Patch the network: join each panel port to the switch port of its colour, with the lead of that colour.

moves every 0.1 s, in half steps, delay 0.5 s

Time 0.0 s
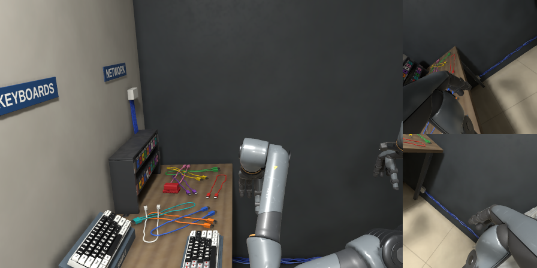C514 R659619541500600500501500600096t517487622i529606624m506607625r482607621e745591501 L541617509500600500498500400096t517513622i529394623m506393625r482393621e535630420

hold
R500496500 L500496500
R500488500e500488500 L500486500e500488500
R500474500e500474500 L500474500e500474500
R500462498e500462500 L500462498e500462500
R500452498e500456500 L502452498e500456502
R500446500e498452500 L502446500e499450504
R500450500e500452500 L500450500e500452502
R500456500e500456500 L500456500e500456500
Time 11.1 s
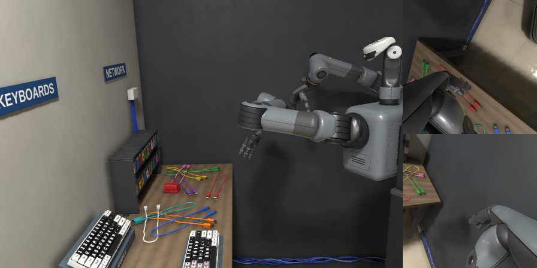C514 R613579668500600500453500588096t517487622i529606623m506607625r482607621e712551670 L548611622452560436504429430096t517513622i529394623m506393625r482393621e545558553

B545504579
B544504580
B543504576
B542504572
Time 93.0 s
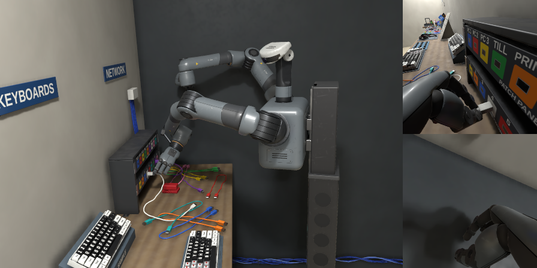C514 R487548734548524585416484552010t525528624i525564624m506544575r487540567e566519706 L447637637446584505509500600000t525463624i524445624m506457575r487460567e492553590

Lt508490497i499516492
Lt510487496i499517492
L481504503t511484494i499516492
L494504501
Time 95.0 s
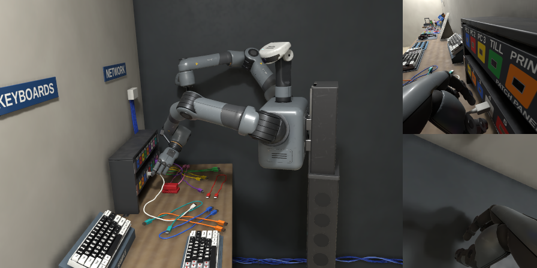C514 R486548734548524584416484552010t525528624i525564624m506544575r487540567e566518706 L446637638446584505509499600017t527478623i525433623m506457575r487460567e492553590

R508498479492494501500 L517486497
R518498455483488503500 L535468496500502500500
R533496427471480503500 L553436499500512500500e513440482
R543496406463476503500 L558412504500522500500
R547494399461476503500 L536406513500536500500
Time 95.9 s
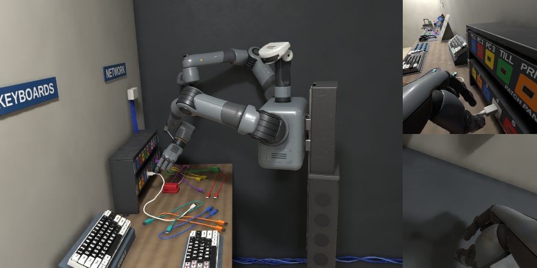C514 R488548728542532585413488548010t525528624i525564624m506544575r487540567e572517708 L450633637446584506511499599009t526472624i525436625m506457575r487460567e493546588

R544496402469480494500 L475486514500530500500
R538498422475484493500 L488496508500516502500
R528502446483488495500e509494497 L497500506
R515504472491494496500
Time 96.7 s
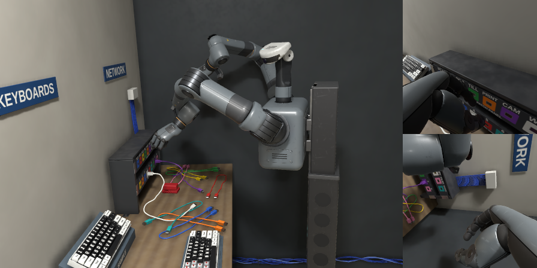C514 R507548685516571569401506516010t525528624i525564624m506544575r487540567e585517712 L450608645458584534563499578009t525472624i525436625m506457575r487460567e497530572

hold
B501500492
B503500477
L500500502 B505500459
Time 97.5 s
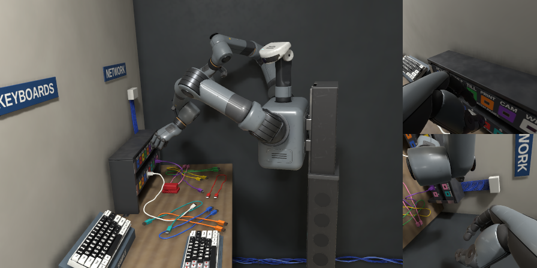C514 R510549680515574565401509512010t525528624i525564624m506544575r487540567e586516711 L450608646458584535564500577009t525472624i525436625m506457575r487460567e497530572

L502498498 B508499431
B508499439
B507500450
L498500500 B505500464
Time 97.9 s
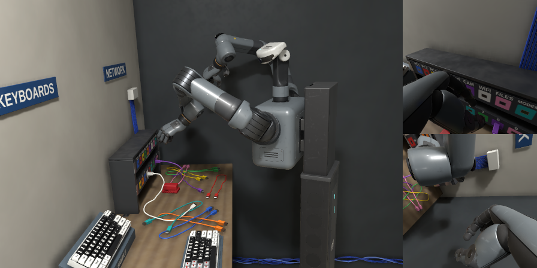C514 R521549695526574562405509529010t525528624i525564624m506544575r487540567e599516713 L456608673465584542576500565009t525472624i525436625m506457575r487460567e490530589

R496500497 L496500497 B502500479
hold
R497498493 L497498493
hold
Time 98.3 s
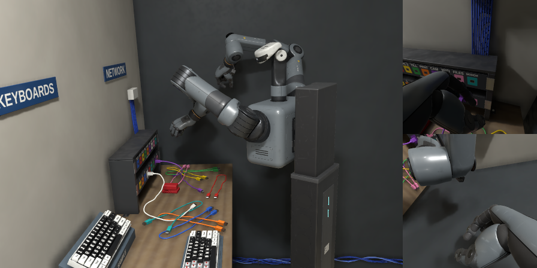C514 R538549710538574555412509547010t525528624i525564624m506544575r487540567e619516712 L470608701473584548587500549009t525472624i525436625m506457575r487460567e487530612

hold
hold
hold
hold
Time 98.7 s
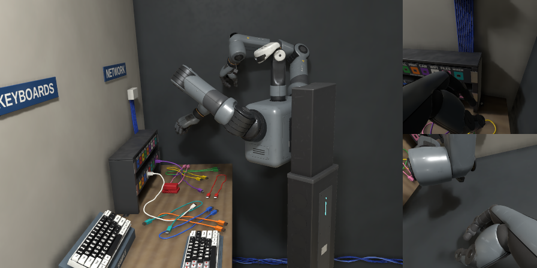C514 R543549713541574553415509552010t525528624i525564624m506544575r487540567e625516710 L474608708476584549590500544009t525472624i525436625m506457575r487460567e486530621

hold
hold
hold
L492510511500510500500
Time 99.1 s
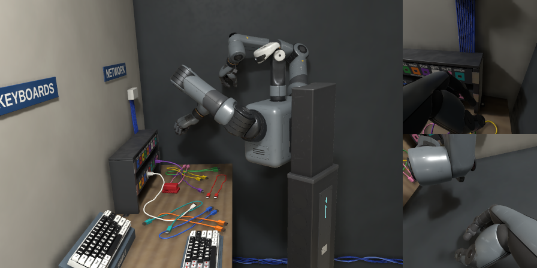C514 R542549713541574553415509552010t525528624i525564624m506544575r487540567e625516710 L473608707476584549590500544009t525472624i525436625m506457575r487460567e486530620

L484524521500522498500
L471546535501536496500
L463566546501548496500
L460588552501556496500
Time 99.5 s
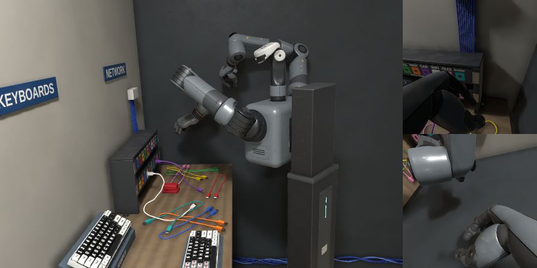C514 R542549712541574554415509552010t525528624i525564624m506544575r487540567e625516710 L473608707476584549590500544009t525472624i525436625m506457575r487460567e486530620

L465600551501556496500
L473610540501548496500
L480614531501540496500
L491598519500528498500e492560521
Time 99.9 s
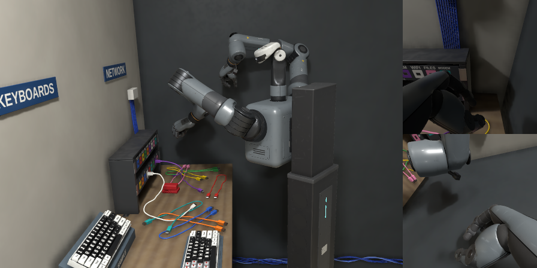C514 R542549712540574553415509552010t525528624i525564624m506544575r487540567e625516710 L470615713488584553597498526009t525472624i525436625m506457575r487460567e483533619

L497570508502514500500e499542518
L500536502502506500500e500522510
L500514498
hold
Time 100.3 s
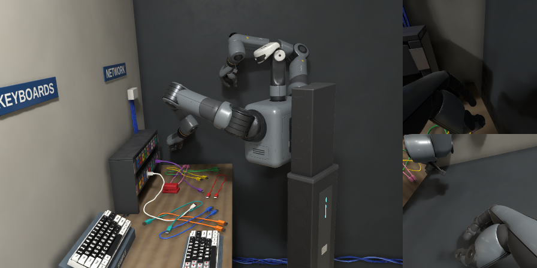C514 R542549713541574553415509552010t525528624i525564624m506544575r487540567e625516710 L464637723510584553599495488009t525472624i525436625m506457575r487460567e476547620

hold
L515506486500504500500
L532512471500508500500
L537516464500508500500
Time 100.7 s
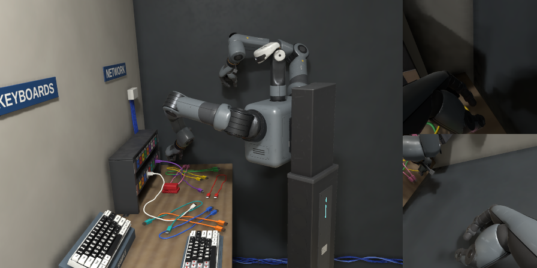C514 R542549713541574553415509552010t525528624i525564624m506544575r487540567e625516710 L463650725516584552597495478009t525472624i525436625m506457575r487460567e475556623

L535520466500508500500
L522530478
L510536492
L502532498
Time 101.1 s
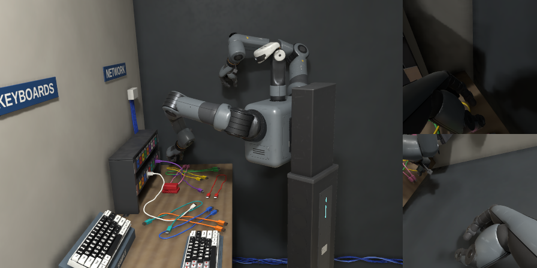C514 R542549713541574553415509552010t525528624i525564624m506544575r487540567e625516710 L465651723517584552597495476009t525472624i525436625m506457575r487460567e475556623

L502520502
L504510509
L507502518
L508500524
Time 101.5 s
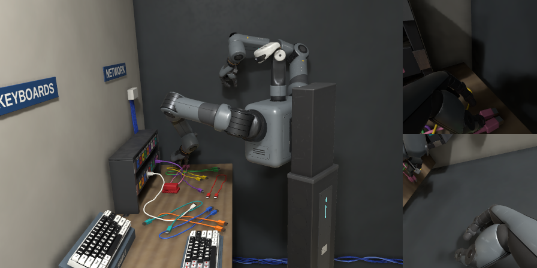C514 R542549712541574553415509552010t525528624i525564624m506544575r487540567e625516710 L471656717520584551596495472009t525472624i525436625m506457575r487460567e473557620

L508500524t499499500
L505504515
L501506504
Lt501500500
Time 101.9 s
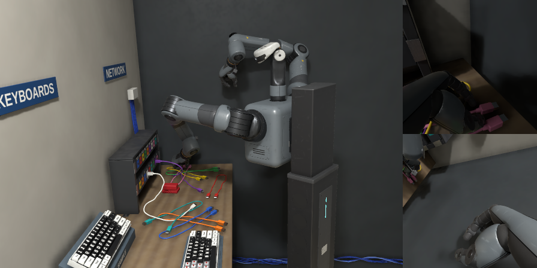C514 R542549712541574553415509552010t525528624i525564624m506544575r487540567e625516710 L472660718520584551596494472009t525472624i525436625m506457575r487460567e473560622

hold
hold
Li500499501
L500502502
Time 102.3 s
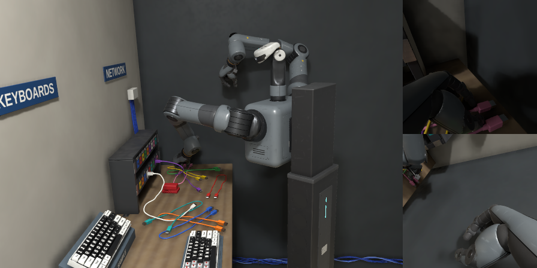C514 R542549713541574553415509552010t525528624i525564624m506544575r487540567e625516710 L473660722520584551596494472008t525471624i525436625m506457575r487460567e475562625

L501502506
L503504515i500497501
L505504519i500497500
L505504517i501496500
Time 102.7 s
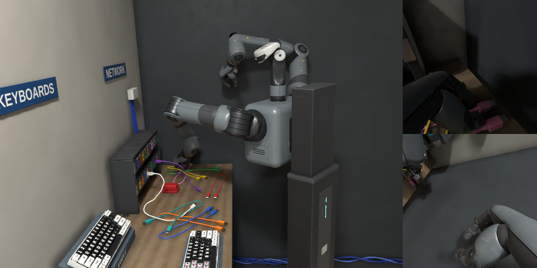C514 R542549712541574553415509552010t525528624i525564624m506544575r487540567e625516710 L473661722520584551596495472008t525471624i525436624m506457575r487460567e475562625

L504504511
Li500497500
L502502502i500499500
Le505494505
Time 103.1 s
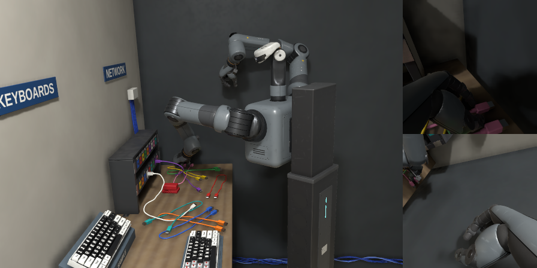C514 R542549712541574554415509552010t525528624i525564624m506544575r487540567e625516710 L473660724519584551596495472008t526471624i525436625m506457575r487460567e476563626

Li500502501
Li500503501
Li500503501
Li500503500
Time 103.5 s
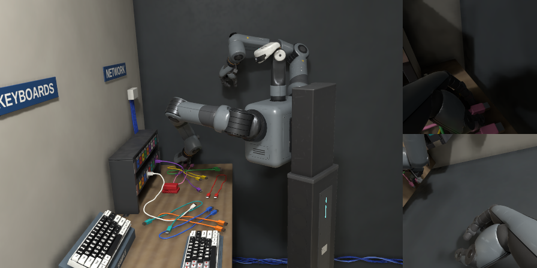C514 R542549712541574554415509552010t525528624i525564624m506544575r487540567e625516710 L474661725519584551596495472009t526471624i525434624m506457575r487460567e477563627

Li500503499
Li500501498
Li500497499
Li501496499
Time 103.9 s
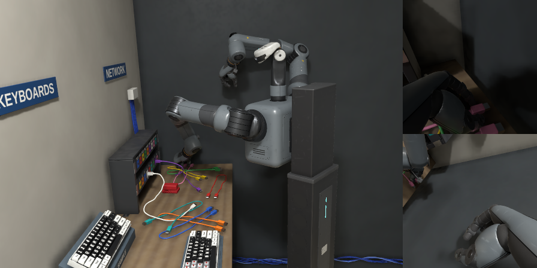C514 R542549712541574553415509552010t525528624i525564624m506544575r487540567e625516710 L474660725519584551596495472008t526471624i525436625m506457575r487460567e477563628

Li501496500
Lt500501500i501496501
Li500497502
Li500501502
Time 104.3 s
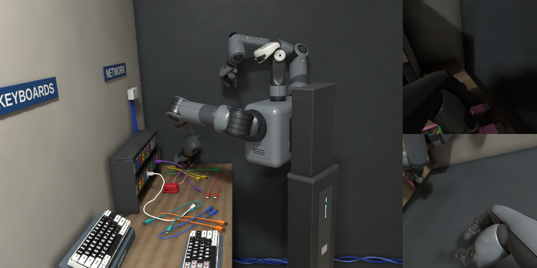C514 R542549713541574553415509552010t525528624i525564624m506544575r487540567e625516710 L474661725519584551596495472008t526471624i525437624m506457575r487460567e477563628

Lt500498500i500500502
Lt499492500i499508500
Li499516495
Lt500495500
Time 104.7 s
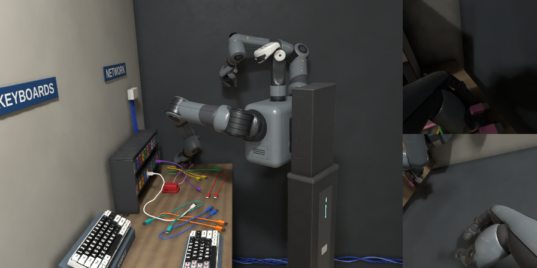C514 R542549712541574553415509552010t525528624i525564624m506544575r487540567e625516710 L474661725520584551596495472009t526472624i525434624m506457575r487460567e477563628

Lt500494499
Lt500489498
Lt500484496
Lt500480495
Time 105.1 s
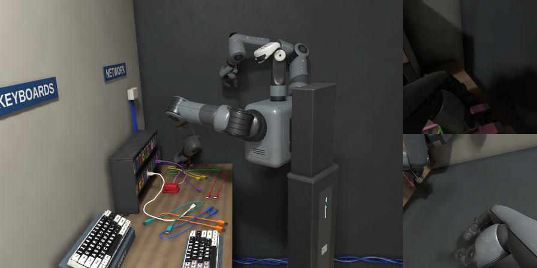C514 R542549712541574554415509552010t525528624i525564624m506544575r487540567e625516710 L474660725519584551596495472004t525468624i525438626m506457575r487460567e477563628

Lt501477493
Lt501476491
Lt501478492
hold
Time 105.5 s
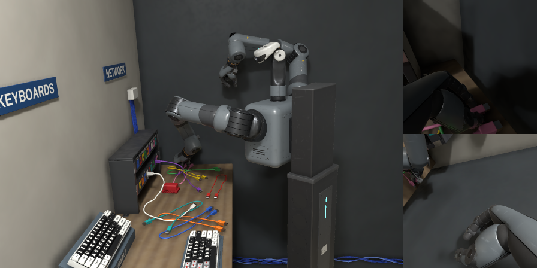C514 R542549712541574553415509552010t525528624i525564624m506544575r487540567e625516710 L474661725520584551596495472003t525469625i524442624m506457575r487460567e477563628

hold
hold
hold
L504482501
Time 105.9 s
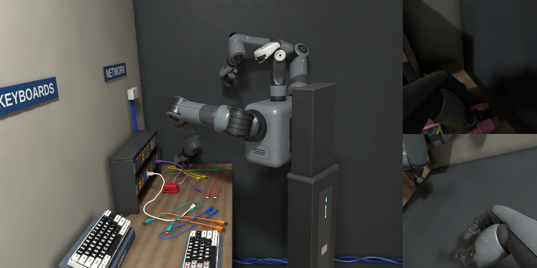C514 R542549712541574553415509552010t525528624i525564624m506544575r487540567e625516710 L474660725520584551596494472000t524463624i525438625m506457575r487460567e477563628

L510456500
L516420499500496500500
L519396493500490500500
L516384489500474500500
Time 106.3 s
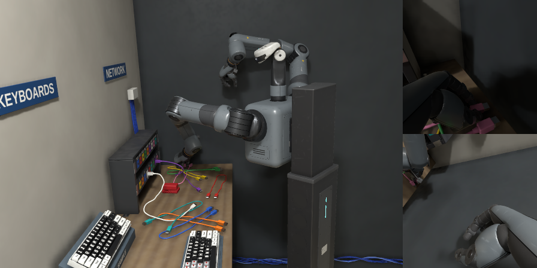C514 R542549712541574553415509552010t525528624i525564624m506544575r487540567e625516710 L474660725520584551596495472000t524463624i525438625m506457575r487460567e477563628

L507388485500460500500
L498408479500452502500e524444500
L492428476500448502500
L490448474500448502500
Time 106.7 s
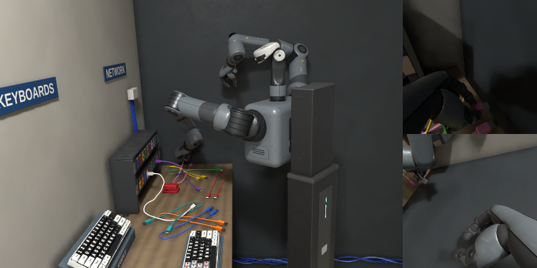C514 R542549713541574553415509552010t525528624i525564624m506544575r487540567e625516710 L476649725518584552596495474000t524461624i525436626m506457575r487460567e477556626

L489460472498448502500
L485472469498446502500
L486480467500446502500
L488490467500446502500
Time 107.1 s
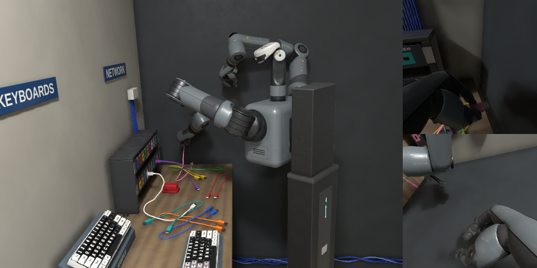C514 R542549712541574553415509552010t525528624i525564624m506544575r487540567e625516710 L477627721502584555600496504000t524461624i525436626m506457575r487460567e480543623

L488496465500446502500
L488504465498448500500
L486508465498448500500
L486516465498448502500
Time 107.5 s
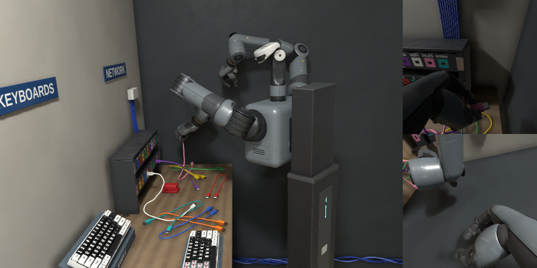C514 R542549712541574553415509552010t525528624i525564624m506544575r487540567e625516710 L473619715480584551591497541000t524461624i525436626m506457575r487460567e484539626

L486522465498448502500
L484528467498446502500
L479534470498448502500
L468548472498448500500
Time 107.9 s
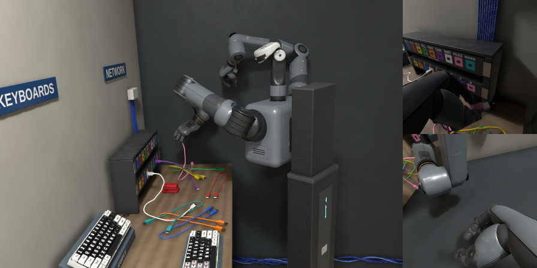C514 R542549713541574553415509552010t525528624i525564624m506544575r487540567e625516710 L470619707462584538568497573000t524461624i525436626m506457575r487460567e487541631

L458556474500452500500
L452552483500466500500
L457540492500482500500
L476522498
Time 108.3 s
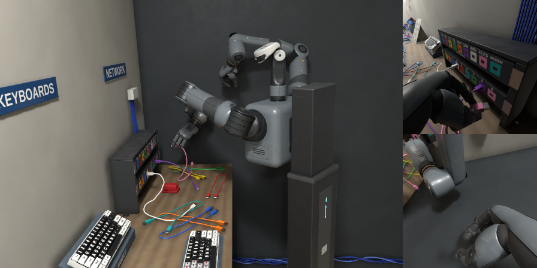C514 R542549713541574553415509552010t525528624i525564624m506544575r487540567e625516710 L466624699449584519534499594000t524461624i525436626m506457575r487460567e488548636

L492508499
L500498500500500502500
L500498500
L500500500500500500500
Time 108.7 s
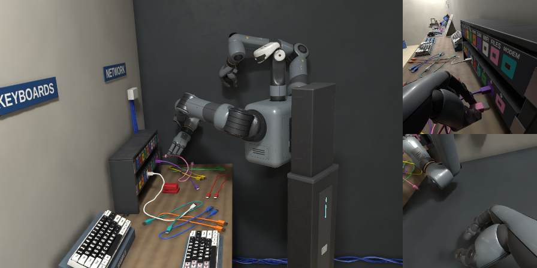C514 R542549713541574553415509552010t525528624i525564624m506544575r487540567e625516710 L457635694446584502504500600000t524461624i525436626m506457575r487460567e488561640

hold
L496500501498498500500
L491500504492496501500
L487500506489496502500
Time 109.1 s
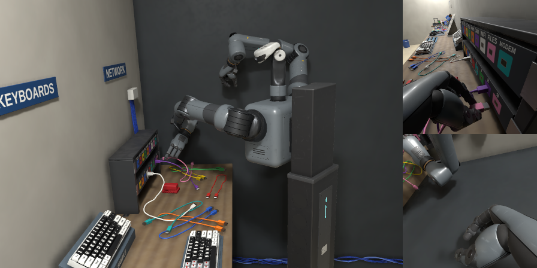C514 R542549712541574553415509552010t525528624i525564624m506544575r487540567e625516710 L455636694445584501503500600000t524461624i525436626m506457575r487460567e489564641

L487500506489496502500
L487500502491496503500
L490500500496498501500
L490500500
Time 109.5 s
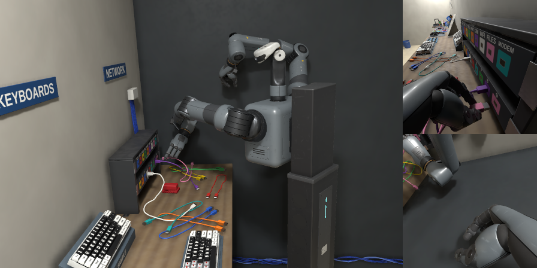C514 R542549712541574553415509552010t525528624i525564624m506544575r487540567e625516710 L454636694445584500502502600000t524461624i525436626m506457575r487460567e489565641

L492500501
L492500501
L490500500
L490500500
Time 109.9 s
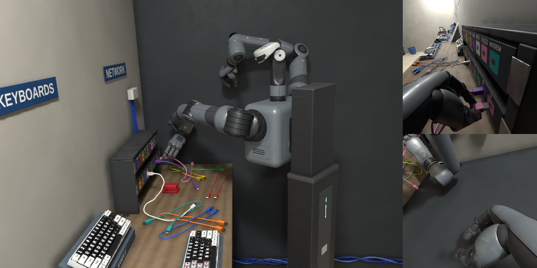C514 R542549713541574553415509552010t525528624i525564624m506544575r487540567e625516710 L451636695444583492498509600000t524461624i525436626m506457575r487460567e494570645

hold
hold
L490502498
R496500499
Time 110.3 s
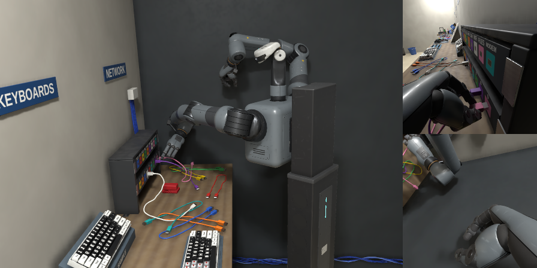C514 R542549712541574553415509552010t525528624i525564624m506544575r487540567e625516710 L450636695445583492498509600000t524461624i525436626m506457575r487460567e495572646

L488502500
L486504499
hold
hold
